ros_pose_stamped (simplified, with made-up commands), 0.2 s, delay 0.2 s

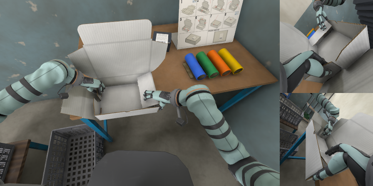R 380 -49 865, 12 21 -97, 48 84 24, 69, tips 14 1 106, 18 79 106, 3 86 105. L 440 214 842, 1 -1 -100, -31 95 -1, 0, tips 11 -34 105, 18 -42 105, 4 -45 104. Base. Head 2 50. Camera 139 2 1336, 53 2 -85, 3 -100 0
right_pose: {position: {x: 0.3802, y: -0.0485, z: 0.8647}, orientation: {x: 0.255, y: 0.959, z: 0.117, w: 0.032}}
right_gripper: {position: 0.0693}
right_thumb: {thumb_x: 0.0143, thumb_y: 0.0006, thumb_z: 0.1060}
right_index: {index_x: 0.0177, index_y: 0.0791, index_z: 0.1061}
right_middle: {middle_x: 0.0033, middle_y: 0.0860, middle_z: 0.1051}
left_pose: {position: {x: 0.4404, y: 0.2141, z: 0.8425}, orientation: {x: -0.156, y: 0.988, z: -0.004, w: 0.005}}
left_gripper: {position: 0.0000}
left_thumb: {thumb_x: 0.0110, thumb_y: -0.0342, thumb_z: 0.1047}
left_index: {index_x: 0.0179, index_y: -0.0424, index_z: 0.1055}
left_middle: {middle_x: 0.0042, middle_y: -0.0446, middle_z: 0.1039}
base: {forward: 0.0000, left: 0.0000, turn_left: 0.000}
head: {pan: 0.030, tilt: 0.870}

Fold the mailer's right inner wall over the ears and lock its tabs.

right_pose: {position: {x: 0.3945, y: -0.0480, z: 0.8610}, orientation: {x: 0.116, y: 0.980, z: 0.164, w: 0.017}}
right_gripper: {position: 0.0682}
right_thumb: {thumb_x: 0.0131, thumb_y: -0.0010, thumb_z: 0.1062}
right_index: {index_x: 0.0177, index_y: 0.0791, index_z: 0.1060}
right_middle: {middle_x: 0.0033, middle_y: 0.0830, middle_z: 0.1051}
left_pose: {position: {x: 0.4405, y: 0.2153, z: 0.8327}, orientation: {x: -0.155, y: 0.988, z: -0.002, w: 0.001}}
left_thumb: {thumb_x: 0.0172, thumb_y: -0.0647, thumb_z: 0.0888}
left_index: {index_x: 0.0153, index_y: -0.0227, index_z: 0.0951}
left_middle: {middle_x: 0.0042, middle_y: -0.0377, middle_z: 0.1008}
base: {forward: 0.0000, left: -0.0001, turn_left: 0.000}
